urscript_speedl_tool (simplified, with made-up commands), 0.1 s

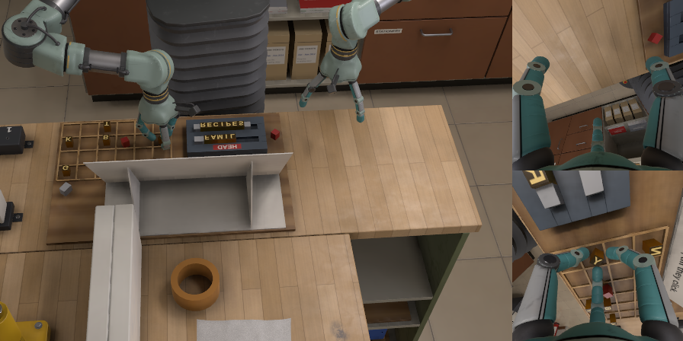R -205 1331 1152, 0 100 0, -63 0 -78, 30, tips 0 -23 146, 20 11 147, -20 11 147. L 225 1224 1195, 0 100 0, -98 0 -19, 142, tips 0 82 147, 71 -41 147, -71 -41 147. Base. Camera 2214, 2 78 62, 100 -2 0

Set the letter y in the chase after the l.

right: speedl(in_tool([0.000, 0.000, 0.000, 0.00, 0.00, 0.00]), a=5)
right: rq_move(219)
right: set_thumb([0.000, 0.000, 0.000])
right: set_index([0.000, 0.000, 0.000])
right: set_middle([0.000, 0.000, 0.000])
left: speedl(in_tool([0.000, 0.000, 0.000, 0.00, 0.00, 0.00]), a=5)
left: rq_move(0)
left: set_thumb([0.000, 0.000, 0.000])
left: set_index([0.000, 0.000, 0.000])
left: set_middle([0.000, 0.000, 0.000])
set_base([0.000, 0.000, 0.00])
